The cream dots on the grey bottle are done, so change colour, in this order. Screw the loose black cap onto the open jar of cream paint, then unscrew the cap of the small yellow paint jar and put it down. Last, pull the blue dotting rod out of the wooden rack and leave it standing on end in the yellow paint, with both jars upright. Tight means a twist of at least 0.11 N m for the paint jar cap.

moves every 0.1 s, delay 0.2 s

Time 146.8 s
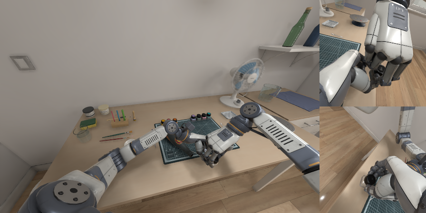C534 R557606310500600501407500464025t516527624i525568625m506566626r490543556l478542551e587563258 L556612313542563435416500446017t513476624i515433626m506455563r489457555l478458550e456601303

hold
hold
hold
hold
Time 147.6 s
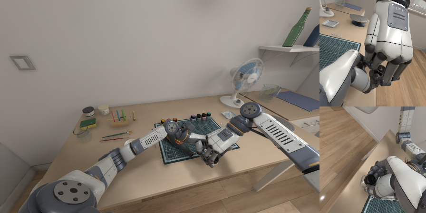C534 R557606310500600501407500464025t516527624i525568625m506566626r490543556l478542551e587563258 L556612313542563435416500446017t513476624i515433626m506455563r489457555l478458550e456601303

hold
hold
hold
hold
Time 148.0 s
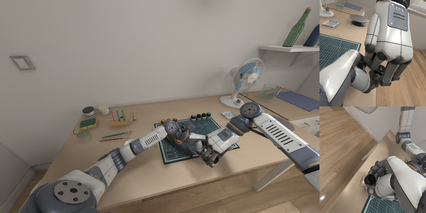C534 R557606310500600501407500464025t516527624i525568625m506566626r490543556l478542551e587563258 L556612313542563435416500446017t513476624i515433626m506455563r489457555l478458550e456601303

hold
hold
hold
hold
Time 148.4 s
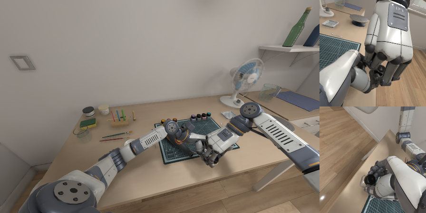C534 R557606310500600501407500464025t516527624i525568625m506566626r490543556l478542551e587563258 L556612313542563435416500446017t513476624i515433626m506455563r489457555l478458550e456601303

hold
hold
hold
hold
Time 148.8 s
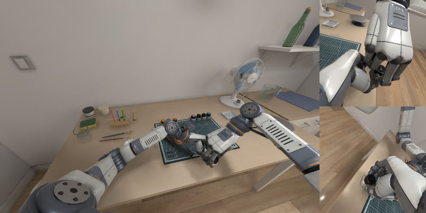C534 R557606310500600501407500464025t516527624i525568625m506566626r490543556l478542551e587563258 L556612313542563435416500446017t513476624i515433626m506455563r489457555l478458550e456601303

hold
hold
hold
hold
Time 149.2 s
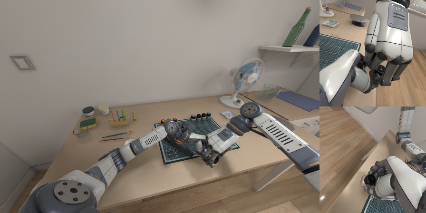C534 R557606310500600501407500464025t516527624i525568625m506566626r490543556l478542551e587563258 L556612313542563435416500446017t513476624i515433626m506455563r489457555l478458550e456601303

Rt501514496i498493498
hold
hold
hold
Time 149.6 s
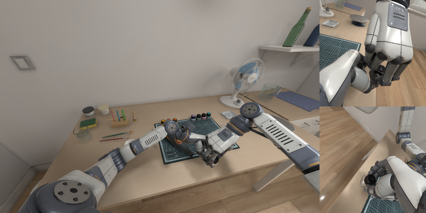C534 R557606310500600501407500464025t516527624i524568625m506566626r490543556l478542551e587563258 L556612313542563435416500446017t513476624i515433626m506455563r489457555l478458550e456601303

hold
hold
hold
hold
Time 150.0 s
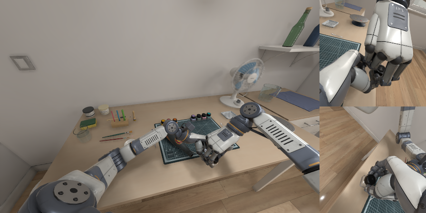C534 R557606310500600501407500464025t516527624i524568625m506566626r490543556l478542551e587563258 L556612313542563435416500446017t513476624i515433626m506455563r489457555l478458550e456601303

hold
hold
hold
hold
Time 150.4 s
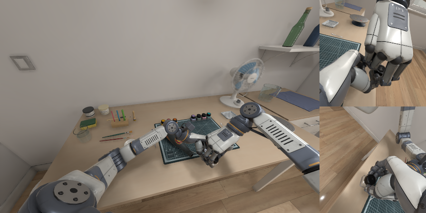C534 R557606310500600501407500464025t516527624i524568625m506566626r490543556l478542551e587563258 L556612313542563435416500446017t513476624i515433626m506455563r489457555l478458550e456601303

hold
hold
hold
hold
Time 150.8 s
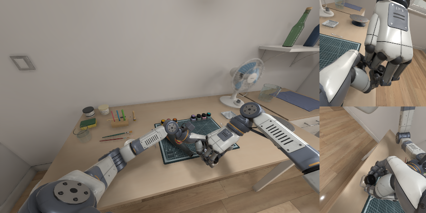C534 R557606310500600501407500464025t516527624i524568625m506566626r490543556l478542551e587563258 L556612313542563435416500446017t513476624i515433626m506455563r489457555l478458550e456601303

hold
hold
hold
hold
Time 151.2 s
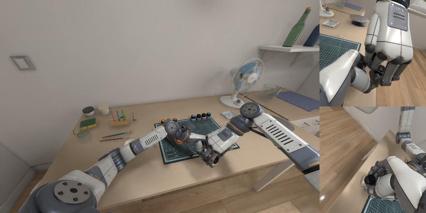C534 R557606310500600501407500464025t516527624i524568625m506566626r490543556l478542551e587563258 L556612313542563435416500446017t513476624i515433626m506455563r489457555l478458550e456601303

hold
hold
hold
hold
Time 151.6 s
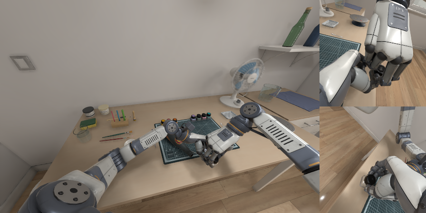C534 R557606310500600501407500464025t516527624i524568625m506566626r490543556l478542551e587563258 L556612313542563435416500446017t513476624i515433626m506455563r489457555l478458550e456601303

hold
hold
hold
hold
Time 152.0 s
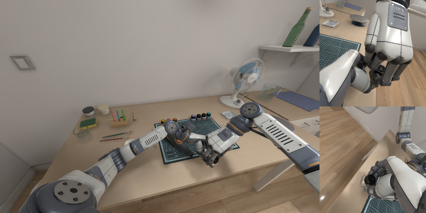C534 R557606310500600501407500464025t516527624i524568625m506566626r490543556l478542551e587563258 L556612313542563435416500446017t513476624i515433626m506455563r489457555l478458550e456601303

hold
hold
hold
hold
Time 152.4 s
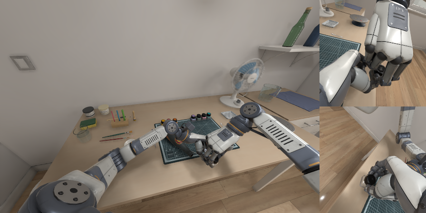C534 R557606310500600501407500464025t516527624i524568625m506566626r490543556l478542551e587563258 L556612313542563435416500446017t513476624i515433626m506455563r489457555l478458550e456601303

hold
hold
hold
hold
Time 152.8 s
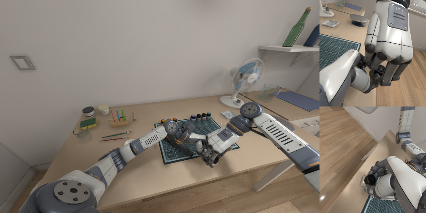C534 R557606310500600501407500464025t516527624i524568625m506566626r490543556l478542551e587563258 L556612313542563435416500446017t513476624i515433626m506455563r489457555l478458550e456601303

Rt500514496i499494498m500492496
hold
hold
hold
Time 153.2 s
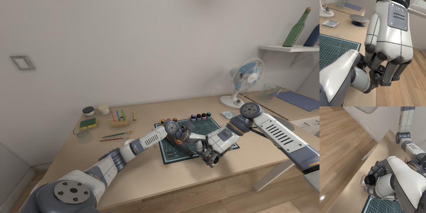C534 R557606310500600501407500464025t516527624i524568625m506566625r490543556l478542551e587563258 L556612313542563435416500446017t513476624i515433626m506455563r489457555l478458550e456601303

hold
hold
hold
hold
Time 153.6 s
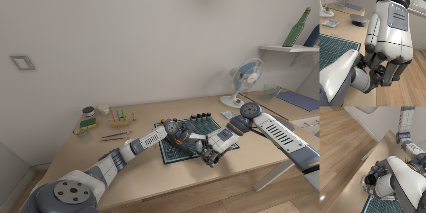C534 R557606310500600501407500464025t515527624i524568625m506566625r490543556l478542551e587563258 L556612313542563435416500446017t513476624i515433626m506455563r489457555l478458550e456601303

hold
hold
hold
hold
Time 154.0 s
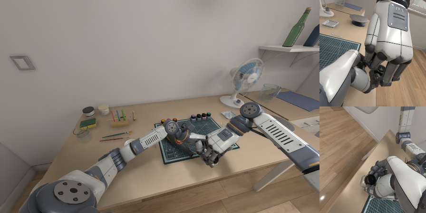C534 R557606310500600501407500464025t515527624i524568625m506566625r490543556l478542551e587563258 L556612313542563435416500446017t513476624i515433626m506455563r489457555l478458550e456601303

hold
hold
hold
hold
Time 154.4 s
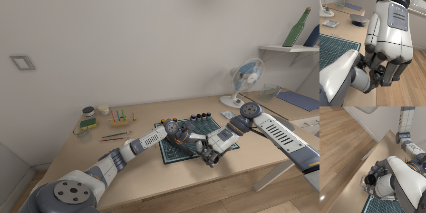C534 R557606310500600501407500464025t515527624i524568625m506566625r490543556l478542551e587563258 L556612313542563435416500446017t513476624i515433626m506455563r489457555l478458550e456601303

hold
hold
hold
hold
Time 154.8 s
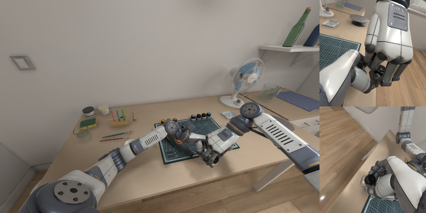C534 R557606310500600501407500464025t515527624i524568625m506566625r490543556l478542551e587563258 L556612313542563435416500446017t513476624i515433626m506455563r489457555l478458550e456601303

hold
hold
hold
hold
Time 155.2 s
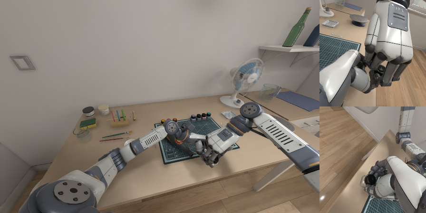C534 R557606310500600501407500464025t515527624i524568625m506566625r490543556l478542551e587563258 L556612313542563435416500446017t513476624i515433626m506455563r489457555l478458550e456601303

hold
hold
hold
hold
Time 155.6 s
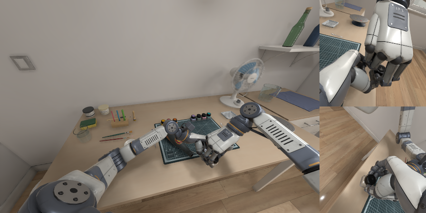C534 R557606310500600501407500464025t515527624i524568625m506566625r490543556l478542551e587563258 L556612313542563435416500446017t513476624i515433626m506455563r489457555l478458550e456601303

hold
hold
hold
hold
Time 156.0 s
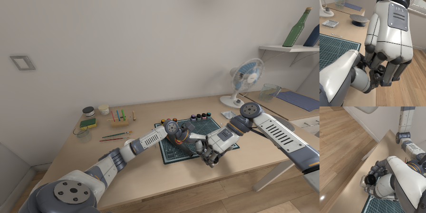C534 R557606310500600501407500464025t515527624i524568625m506566625r490543556l478542551e587563258 L556612313542563435416500446017t513476624i515433626m506455563r489457555l478458550e456601303

hold
hold
hold
hold
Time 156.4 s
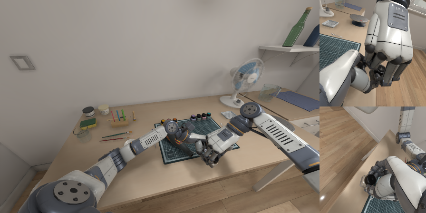C534 R557606310500600501407500464025t515527624i524568625m506566625r490543556l478542551e587563258 L556612313542563435416500446017t513476624i515433626m506455563r489457555l478458550e456601303

hold
hold
Rt499514496i499494499m500493498
hold
